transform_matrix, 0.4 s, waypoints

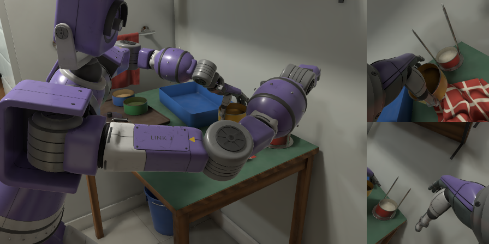R 673 198 1065, 30 48 -82, 43 70 57, 96, tips 15 -12 123, 21 106 124, 4 106 125, -13 107 122. L 518 441 898, 10 7 -99, -83 -55 -12, 96, tips 15 7 123, 24 -130 110, 3 -108 126, -14 -104 121. Base. Camera 275 -794 1461, 4 90 -43, 100 -6 -2
right matrix: -0.853 0.430 0.297 0.673 0.522 0.702 0.485 0.198 0.000 0.569 -0.823 1.065; gripper: 0.096; thumb: 0.015 -0.012 0.123; index: 0.021 0.106 0.124; middle: 0.004 0.106 0.125; ring: -0.013 0.107 0.122
left matrix: 0.551 -0.828 0.101 0.518 -0.835 -0.547 0.066 0.441 0.001 -0.121 -0.993 0.898; gripper: 0.096; thumb: 0.015 0.007 0.123; index: 0.024 -0.130 0.110; middle: 0.003 -0.108 0.126; ring: -0.014 -0.104 0.121
base: 0.000 0.000 0.000

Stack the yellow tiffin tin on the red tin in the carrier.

right matrix: -0.853 0.429 0.297 0.673 0.522 0.701 0.486 0.198 0.000 0.569 -0.822 1.065
left matrix: 0.540 -0.835 0.107 0.611 -0.842 -0.535 0.068 0.401 0.000 -0.127 -0.992 0.889; thumb: 0.008 -0.019 0.121; index: 0.024 -0.130 0.111; middle: 0.004 -0.081 0.127; ring: -0.012 -0.086 0.124
